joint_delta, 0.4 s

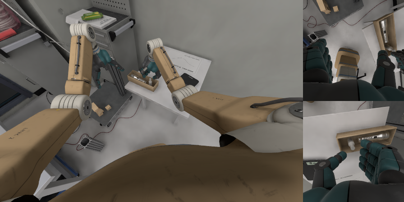R joints 42 4 70 6 -95 -27, 670 -170 155, 23 2 -97, 77 61 20, 42, tips 0 -36 180, 43 32 183, 14 32 183, -14 32 183, -43 32 183. L joints 52 4 67 13 -111 125, 653 126 241, 6 -7 -100, 32 -94 8, 156, tips 0 97 180, 43 -93 183, 14 -93 183, -14 -93 183, -43 -93 183. Torso joints 577. Camera 91 -18 730, 50 -14 -85, -26 -97 0

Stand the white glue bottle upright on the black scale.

R506497481497524512502t500500501i500502500m500502500r500502500l500502500 L501501498501500500500
